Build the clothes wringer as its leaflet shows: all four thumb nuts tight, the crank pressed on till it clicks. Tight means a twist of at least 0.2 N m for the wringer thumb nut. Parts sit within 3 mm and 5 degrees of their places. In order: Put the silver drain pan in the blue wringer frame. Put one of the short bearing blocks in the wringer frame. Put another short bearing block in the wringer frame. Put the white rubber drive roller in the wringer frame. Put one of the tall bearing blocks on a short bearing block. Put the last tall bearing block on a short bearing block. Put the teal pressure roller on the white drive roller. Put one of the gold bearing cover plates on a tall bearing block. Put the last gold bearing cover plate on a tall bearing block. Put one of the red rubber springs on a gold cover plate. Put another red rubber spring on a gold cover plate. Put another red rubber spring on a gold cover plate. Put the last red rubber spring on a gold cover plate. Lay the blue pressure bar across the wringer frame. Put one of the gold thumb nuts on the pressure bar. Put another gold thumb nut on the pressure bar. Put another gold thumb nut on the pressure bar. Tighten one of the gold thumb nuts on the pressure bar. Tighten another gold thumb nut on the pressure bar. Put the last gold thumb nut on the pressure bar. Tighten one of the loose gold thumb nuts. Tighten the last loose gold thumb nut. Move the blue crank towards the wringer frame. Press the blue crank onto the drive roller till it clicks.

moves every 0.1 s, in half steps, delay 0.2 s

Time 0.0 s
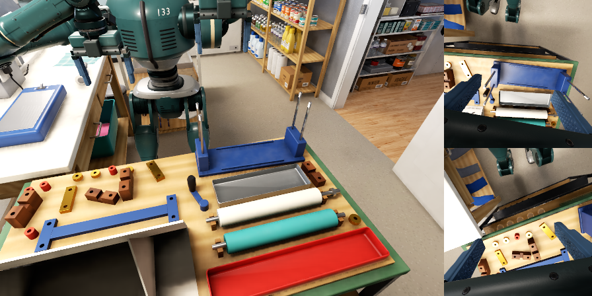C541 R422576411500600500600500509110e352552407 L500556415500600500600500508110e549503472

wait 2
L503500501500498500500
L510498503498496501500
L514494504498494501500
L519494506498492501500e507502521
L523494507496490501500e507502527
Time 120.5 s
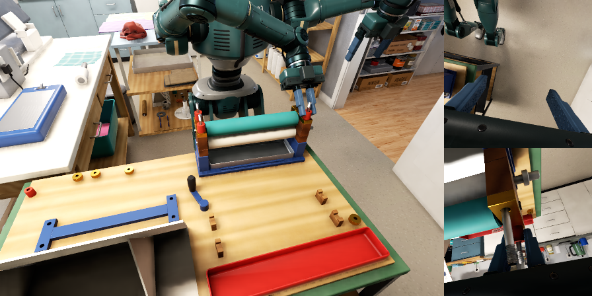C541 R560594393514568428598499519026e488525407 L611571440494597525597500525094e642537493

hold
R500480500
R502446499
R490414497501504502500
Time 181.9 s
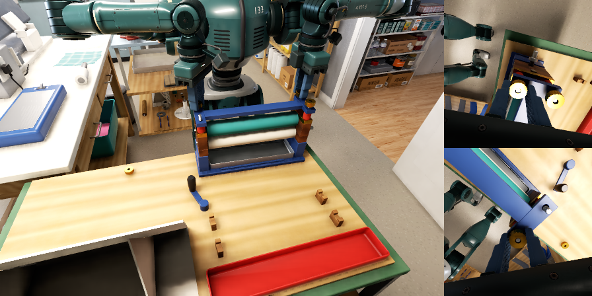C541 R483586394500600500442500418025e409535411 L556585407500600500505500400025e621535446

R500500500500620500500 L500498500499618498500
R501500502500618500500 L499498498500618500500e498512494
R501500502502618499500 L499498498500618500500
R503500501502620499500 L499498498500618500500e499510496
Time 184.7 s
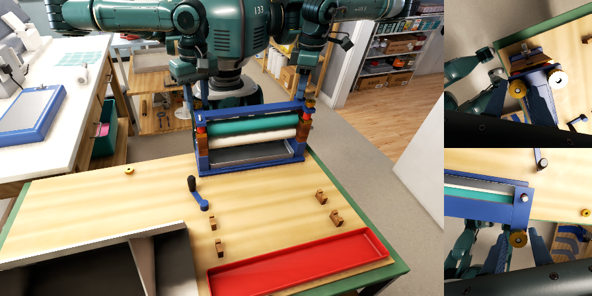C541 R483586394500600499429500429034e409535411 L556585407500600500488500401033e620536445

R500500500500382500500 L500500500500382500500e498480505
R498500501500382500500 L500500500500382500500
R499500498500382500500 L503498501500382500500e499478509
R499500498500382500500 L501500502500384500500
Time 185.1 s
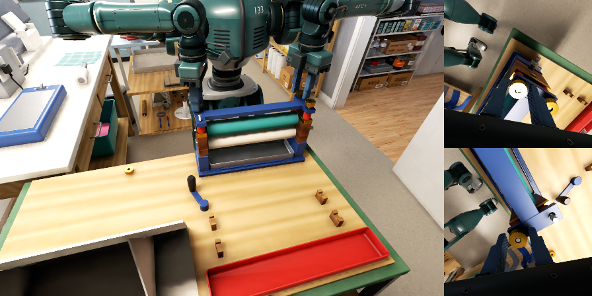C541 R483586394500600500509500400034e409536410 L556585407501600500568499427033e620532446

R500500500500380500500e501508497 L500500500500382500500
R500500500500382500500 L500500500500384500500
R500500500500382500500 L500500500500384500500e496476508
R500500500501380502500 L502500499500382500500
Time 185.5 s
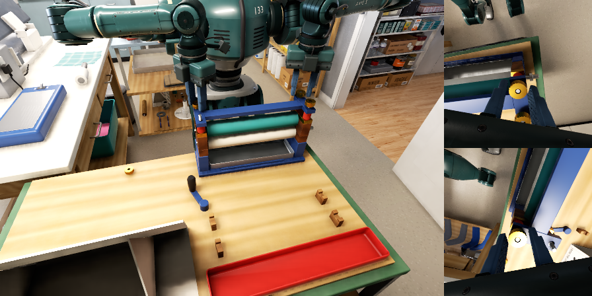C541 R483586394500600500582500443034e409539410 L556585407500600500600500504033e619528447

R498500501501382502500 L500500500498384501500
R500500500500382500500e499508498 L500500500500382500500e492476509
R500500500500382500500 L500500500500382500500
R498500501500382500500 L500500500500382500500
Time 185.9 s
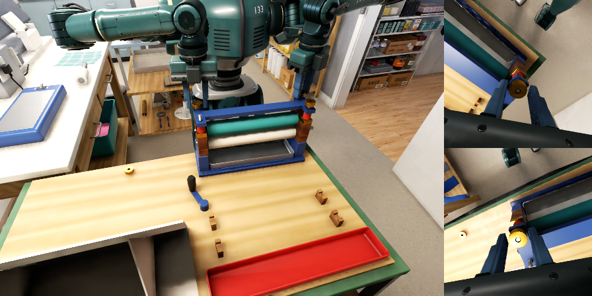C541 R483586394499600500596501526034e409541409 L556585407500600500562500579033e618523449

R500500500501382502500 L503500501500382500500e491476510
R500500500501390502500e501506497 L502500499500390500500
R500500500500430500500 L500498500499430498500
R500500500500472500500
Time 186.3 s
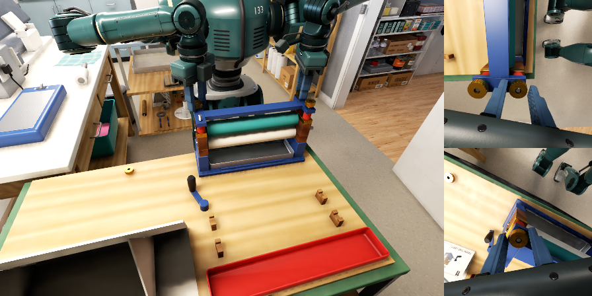C541 R483586394499600499544501590034e410543408 L557585407500600500482500598033e616518451

L500500500500496500500
hold
R500500500500506500479 L500500500500506500479
R500500500500528500500 L500500500500528500500
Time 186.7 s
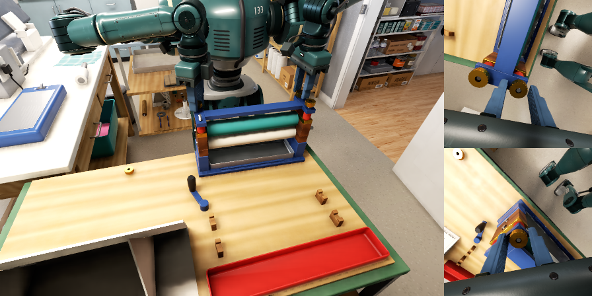C541 R483586394499600499532501595034e410543408 L557585407500600500470500595033e616517451

R500500500500556500500 L500500500500554500500
R499500498500586500500e497490503 L500500500500584500500
R499500498499606498500 L500500500500606500500
R499500498499616498500 L500500500501616502500e508522493
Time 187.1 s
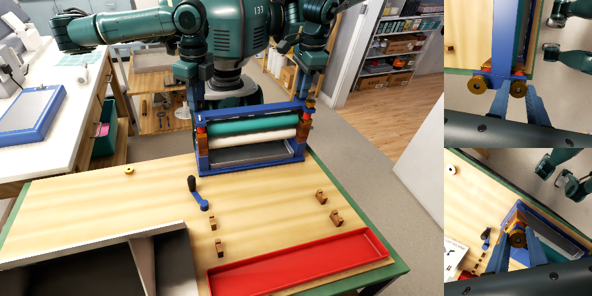C541 R483586394499600500565501576025e409542408 L556585407501600500507500600024e617520450

R499500498500620500500 L498500501501618502500
R499500498500620500500e499486504 L498500501500616500500
R499500498498620501500 L498500501500618500500
R499500498498620501500 L499500503500618500500e507520496
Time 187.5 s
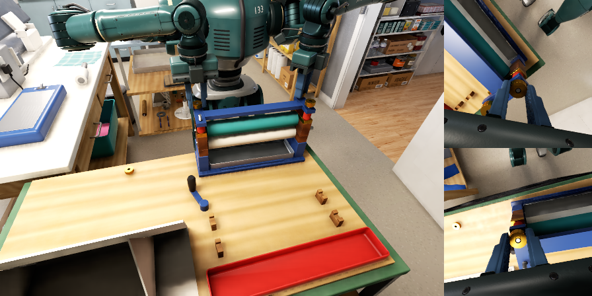C541 R483586394499600500600501500025e409540409 L556585407500600500580500560024e619525448

R499500498498620501500 L499500503502618499500
R499500498500620500500 L499500503502618499500
R499500498500618500500e499486504 L501500502502616499500e504518494
R499500498500620500500 L501500502500618500500
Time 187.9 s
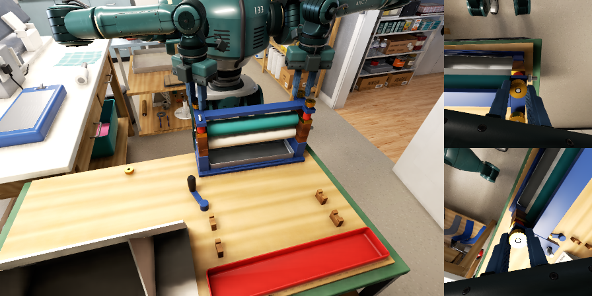C541 R483586394500600500564500423025e409539410 L556585407500600499598500478024e620530447

R497500499500620500500 L501500502500618500500
R497500499501620502500e499488504 L501500502502618499500e501516496
R497500499501620502500 L501500502502618499500
R498500501501620502500 L500500500500618500500
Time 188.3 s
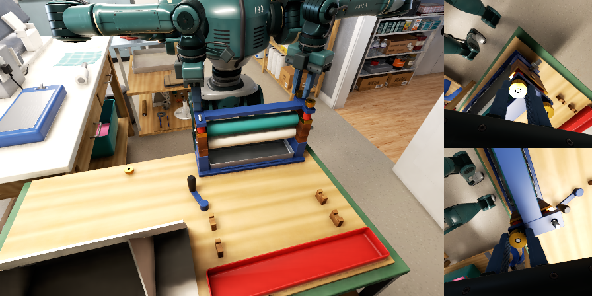C541 R483586394500600500482500402025e409536411 L556585407500600499546500411024e620533446

R500500500500620500500e499484504 L500500500500618500500e501514496
R500500500500618500500 L500500500500618500500
R500500500500620500500 L500500500499618498500
R501500502500618500500e502486506 L499500498499616498500e500514494
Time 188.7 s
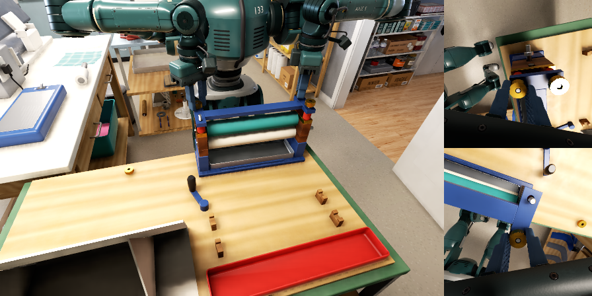C541 R483586394500600499413500451025e409533412 L556585407500600500462500408024e621537445

R501500502502618499500 L499500498500618500500
R503500501502618499500 L499500498500618500500
R503500501502618499500e504482505 L499500498500616500500e499510496
R503500501502618499500 L497500497498616501500
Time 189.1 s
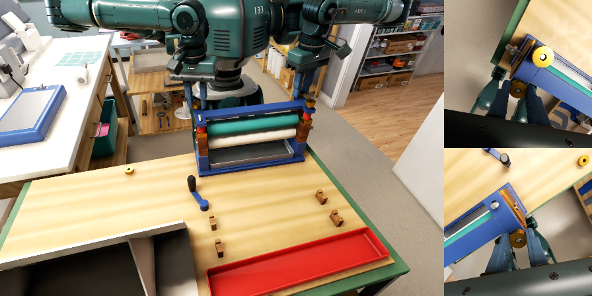C541 R483586394500600499407500536025e409531413 L556585407500600500405500469024e621541444

R503500501502618499500 L497500497498618501500
R504500501502618499500 L497500497500618500500e498512494
R504500501502612499500 L497500497500610500500
R504500501499570498500 L495500498499570503500
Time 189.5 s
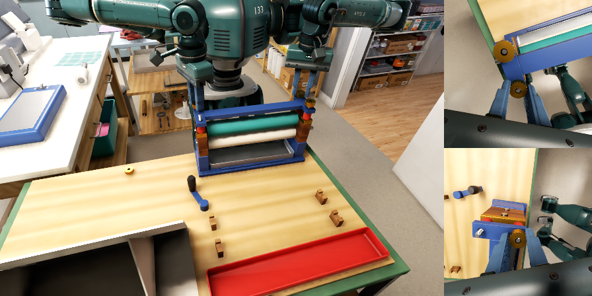C541 R483586394499600499467501594025e409527414 L557585407501600500414501552024e621543443

R504500501499524498500 L495500498499526503500
hold
hold
R504500501502472499515 L495500498499472503515
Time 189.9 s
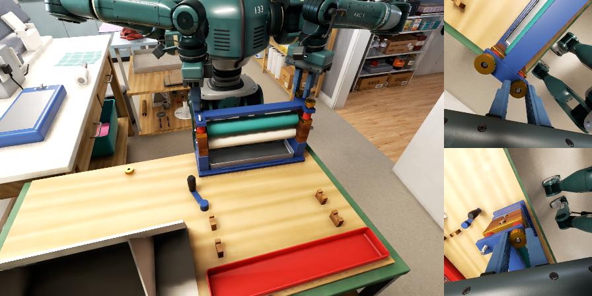C541 R483586394499600499498501600025e410526414 L557585407501600500435500576024e621545443

R504500499502442499509 L495500498499442503509
R502500499499412498500e499508498 L497500497500414500500e499484503
R500500500499392498500 L500500500500394500500
R498500501499382498500 L499498503500384500500
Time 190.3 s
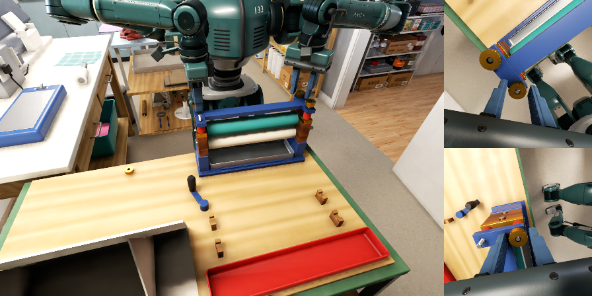C541 R483586394500600500462500592040e410528413 L556585407500600500412500547033e621543443

R500500500500382500500 L501500502500384500500e502484506
R499500498498382501500 L499500498500382500500
R500500500498382501500e499508496 L500500500500382500500
R498500501500382500500 L500500500500382500500
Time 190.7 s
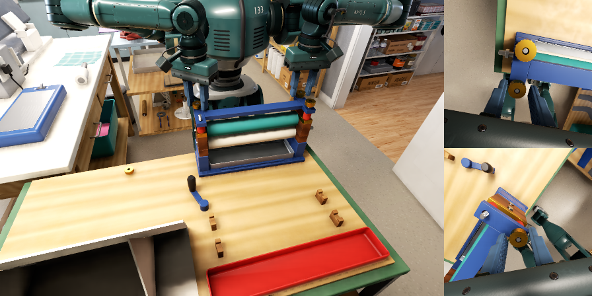C541 R483586394500600499405500531034e409531412 L556585407500600500407500464033e621540444

R500500500500382500500 L502500499500384500500e500482506
R500502500500382500500 L502500499500384500500
R500500500500380500500e499512496 L501500502500382500500
R500500500500382500500 L500500500500382500500
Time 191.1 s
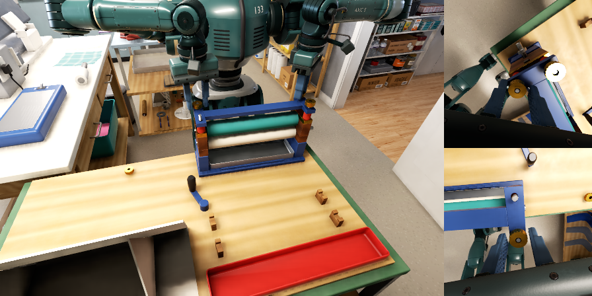C541 R483586394500600500416500446034e409534411 L556585407500600500467500406033e621537445

R500500500500382500500 L500500500500382500500e500482506
R498500501500382500500 L500500500500382500500
R500500500500382500500e497506499 L500500500500384500500
R500500500500382500500 L500500500500384500500
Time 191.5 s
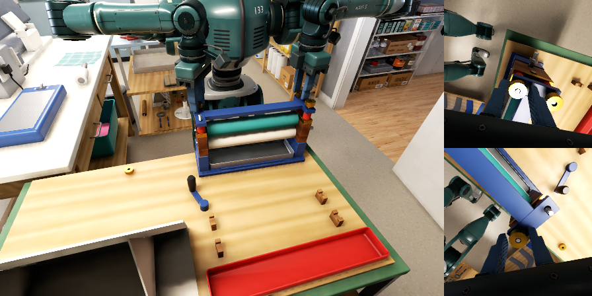C541 R483586394500600500487500401034e409537410 L556585407500600500551500414033e620533446

R500500500500382500500 L500500500500384500500e498478507
R497500499500382500500 L501500502500384500500
R500500500500382500500 L500500500500384500500
R500502500500382500500e501508497 L502500499500382500500e496480508
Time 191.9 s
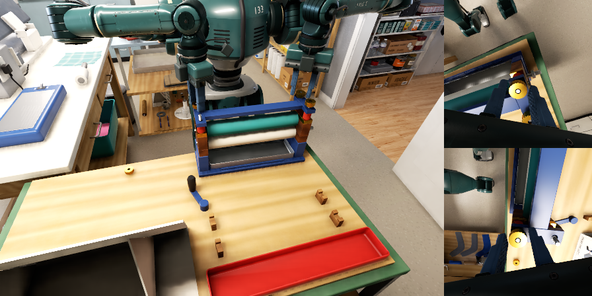C541 R483586394500600499568500427034e409538410 L556585407500600500599500483033e620529447

R500502500500382500500 L502500499500382500500
R498500501500380500500 L500500500500382500500
R498500501501382502500 L500500500500384500500e492474509
R499500498501382502500 L500500500500382500500
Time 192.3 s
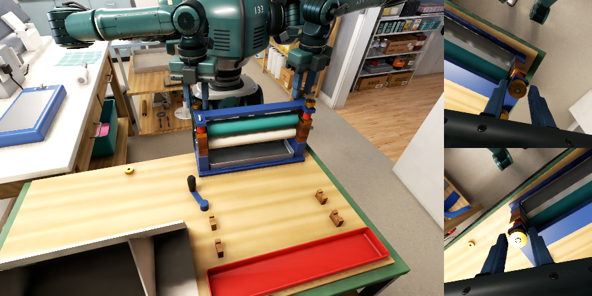C541 R483586394500600499600500505034e409541409 L556585407500600500577500564033e619525448

R500498500500382500500e502502499 L500498500500382500500
R500500500500382500500 L501500502500382500500
R500500500500390500500 L502500499499392498500
R500500500501430502500 L500500500500432500500e493482504
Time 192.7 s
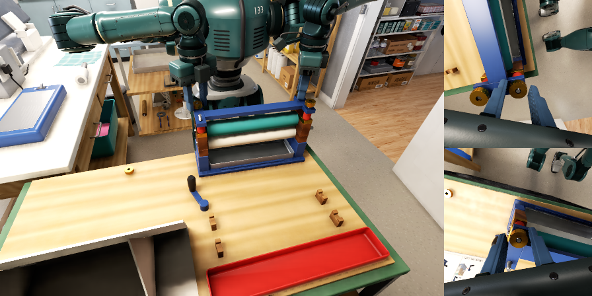C541 R483586394499600499560501580034e409543409 L556585407500600500500500600033e617520450

hold
R500500500500496500500 L501500502500496500500
hold
hold
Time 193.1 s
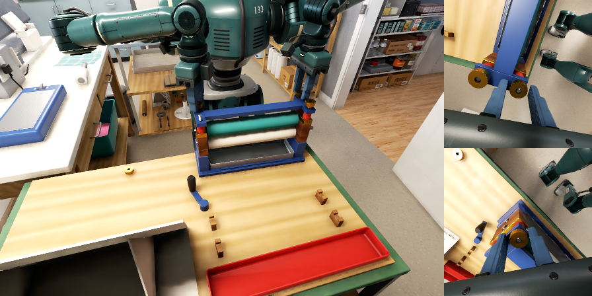C541 R483586394499600499532501595034e409543408 L556585407500600500470500595033e616518451

R500500500500528500479 L500500500500528500479
R500500500500558500500 L500500500500558500500
R502500499500586500500 L499502498500586500500
R501500497500606500500e499488504 L498500501500604500500e506520494
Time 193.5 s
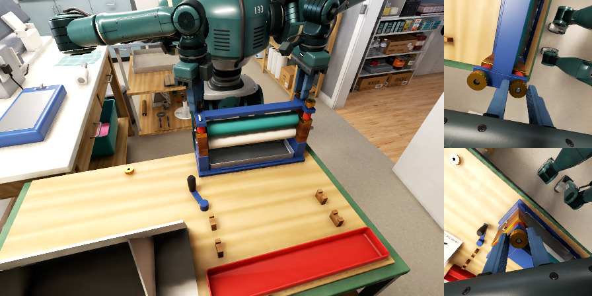C541 R483586394499600500551501586025e409543408 L557585407500600500490500600025e617519450

R501500497500618500500 L498500501500614500500
R501500497498620501500 L498500501501618502500
R501500496498620501500e499488503 L498500501501618502500e508522493
R499500496498620501500 L499500503500618500500
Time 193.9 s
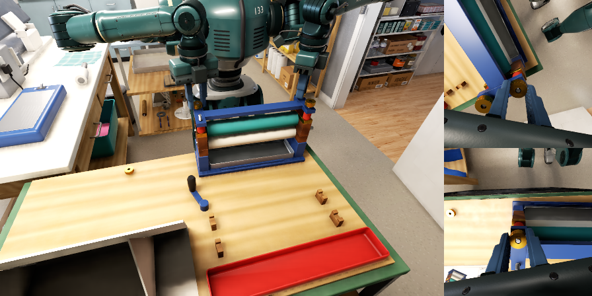C541 R483586394499600500598501522025e409541409 L557585407500600499565500576024e619524449

R499500496498620501500 L499500503500618500500
R499500496498620501500e498486505 L499500503502618499500e504520494
R499500496498620501500 L499500503502618499500
R497500497498620501500 L499500503502618499500e502516495
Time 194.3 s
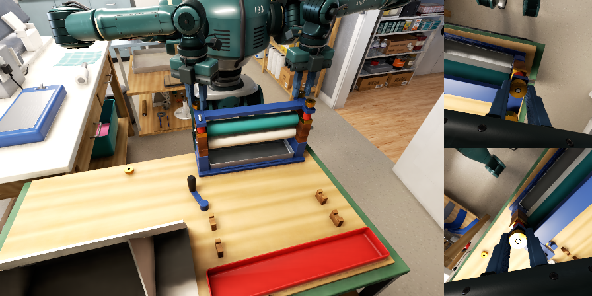C541 R483586394500600500580500439025e409539410 L556585407500600499600500500024e620529447

R497500497499620503500 L501500502502618499500
R497500499501620502500e499486504 L501500502502618499500
R497500499501620502500 L501500502500618500500
R497500499501620502500 L501500502500618500500e503514497
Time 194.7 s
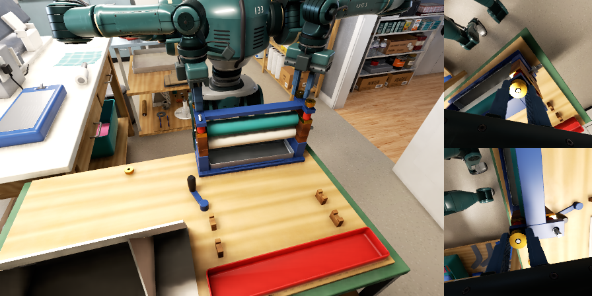C541 R483586394500600500504500400025e409537410 L556585407500600500564500423024e620533446

R498500501501618502500 L501500502499616498500
R498500501501618502500 L502500499499618498500
R498500501500620500500e500484506 L502500499499618498500e501514496
R499500503502620499500 L502500499500618500500
